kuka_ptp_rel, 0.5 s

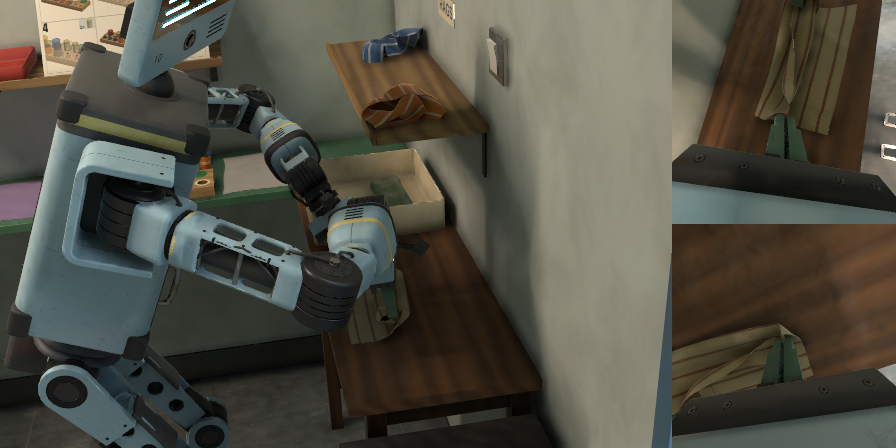R joints 93 31 -87 104 -118 86 85, 484 -114 54, 15 -2 -99, -18 -98 0, 2. L joints 87 50 -93 123 -144 44 -8, 458 99 58, 44 -50 -74, -87 -3 -50, 2. Torso joints 433. Base. Camera 252 -1578 994, 8 89 -45, 99 -13 -8

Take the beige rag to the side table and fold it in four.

R: PTP_REL {A1 1.03, A2 -0.17, A3 -0.17, A4 -2.46, A5 -1.10, A6 -1.62, A7 -5.20}
L: PTP_REL {A1 0.68, A2 -3.03, A3 4.07, A4 -4.76, A5 6.04, A6 2.38, A7 11.10}
L: GRIP(3.9)
